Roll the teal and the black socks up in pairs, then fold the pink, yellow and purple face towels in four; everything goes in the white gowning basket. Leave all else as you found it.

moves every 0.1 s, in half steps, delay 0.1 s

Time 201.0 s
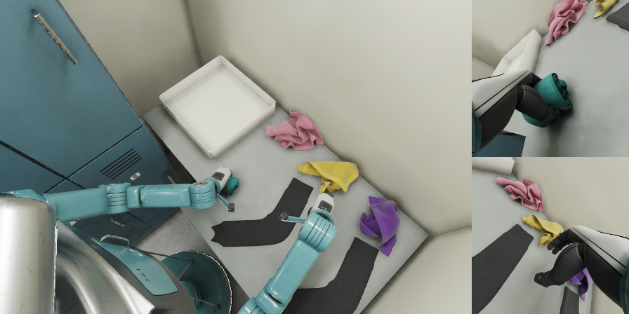C564 R548714301500600500556500583059t515509624i521584625m504584625e500698227 L474736331500600500472500404019t515471625i521436625m504436625e394696308

L500474504502504501500
L499464506500506500500
L499454508500508500500
L497452507500508500500e498488523
L499454508500508500500
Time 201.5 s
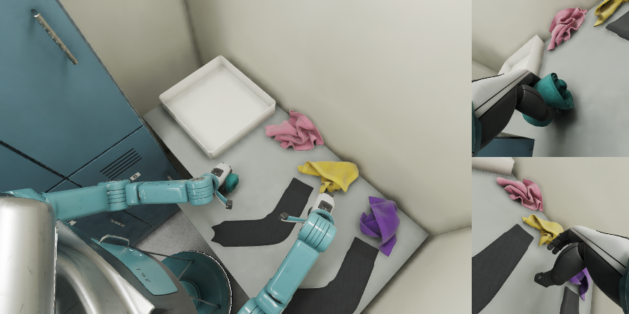C564 R548714301500600500556500583059t515509624i521584625m504584625e500698227 L474728332500600500468500405019t515470625i521436625m504436625e394695310

L499460506500508500500
L500470504
L498480504500504500500
L499490502
hold
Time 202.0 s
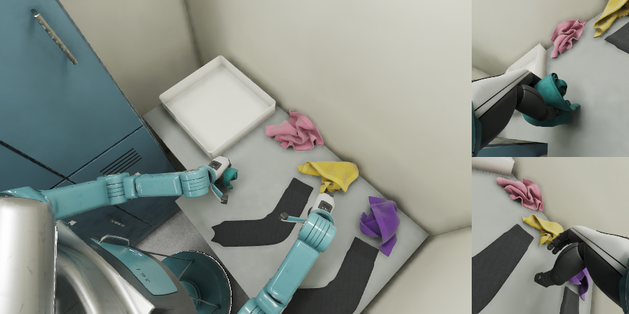C564 R548714301500600500556500583059t515509624i521584625m504584625e500698227 L474719333500600500462500407019t515470625i521436625m504436625e394692314

hold
hold
hold
hold
hold
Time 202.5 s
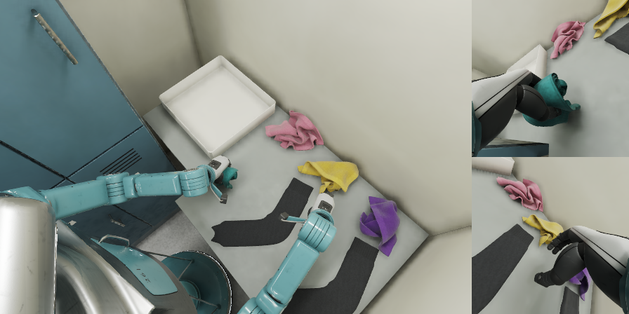C564 R548714301500600500556500583059t515509624i521584625m504584625e500698227 L474719333500600500462500407019t515470625i521436625m504436625e394692314

hold
hold
hold
hold
hold
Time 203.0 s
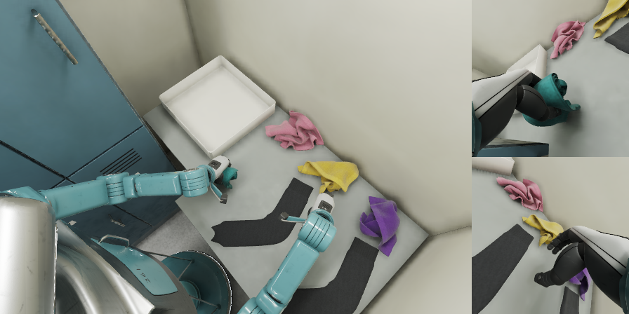C564 R548714301500600500556500583059t515509624i521584625m504584625e500698227 L474719333500600500462500407019t515470625i521436625m504436625e394692314

hold
hold
hold
hold
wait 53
L500492504
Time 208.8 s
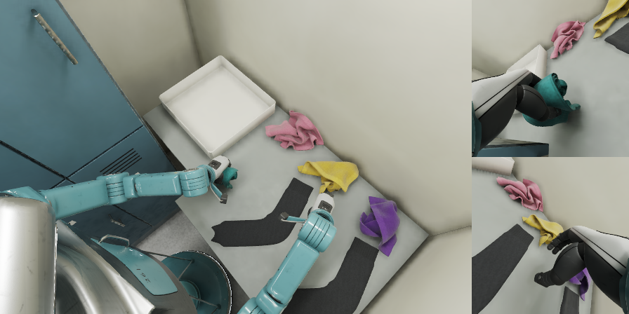C564 R548714301500600500556500583059t515509624i521584625m504584625e500698227 L474719333500600500462500407019t515470625i521436625m504436625e394692314

L499484508500502500500
L498474514500506500500
L496466520500508500500
L495456526500508500500
L495450526500510500500
